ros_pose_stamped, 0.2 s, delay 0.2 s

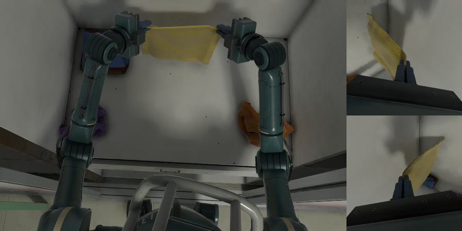R 655 -111 1048, 65 49 -58, -66 0 -75, 3. L 654 107 1053, 68 -44 -59, 65 -1 76, 3. Base. Camera 146 14 1916, 27 0 -96, 5 -100 1
right_pose: {position: {x: 0.6553, y: -0.1107, z: 1.0481}, orientation: {x: -0.698, y: 0.550, z: -0.119, w: 0.444}}
right_gripper: {position: 0.0026}
left_pose: {position: {x: 0.6544, y: 0.1066, z: 1.0527}, orientation: {x: 0.695, y: 0.556, z: 0.142, w: 0.432}}
left_gripper: {position: 0.0028}
base: {forward: 0.0000, left: 0.0000, turn_left: 0.000}

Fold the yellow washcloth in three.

right_pose: {position: {x: 0.6409, y: -0.1111, z: 1.0306}, orientation: {x: -0.697, y: 0.551, z: -0.119, w: 0.444}}
right_gripper: {position: 0.0003}
left_pose: {position: {x: 0.6401, y: 0.1067, z: 1.0350}, orientation: {x: 0.695, y: 0.556, z: 0.142, w: 0.432}}
left_gripper: {position: 0.0000}
base: {forward: 0.0002, left: 0.0001, turn_left: 0.000}
